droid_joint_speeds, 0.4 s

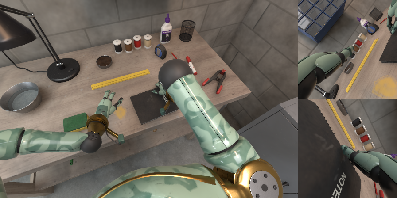R joints 109 -11 -20 107 -11 47 14, 467 -234 1, 21 -18 -96, 97 14 19, 12, tips 58 74 73, 25 96 99, 5 101 105. L joints 97 25 55 125 4 74 -72, 433 25 88, 47 -7 -88, -81 36 -47, 12, tips 58 -73 73, 25 -95 100, 4 -101 105. Torso joints 741. Camera 124 -24 588, 50 -18 -85, -35 -94 0

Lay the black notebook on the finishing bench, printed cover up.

[0.07, 0.04, 0.18, 0.72, 0.15, 0.67, -0.37, 0.87, 0.000, 0.000, 0.000, 0.001, -0.003, 0.000, 0.000, 0.000, 0.000, 0.00, 0.00, 0.00, -0.01, -0.01, 0.00, 0.00, 0.85, 0.000, 0.000, 0.000, 0.000, 0.000, 0.000, 0.000, 0.000, 0.000, 0.001]
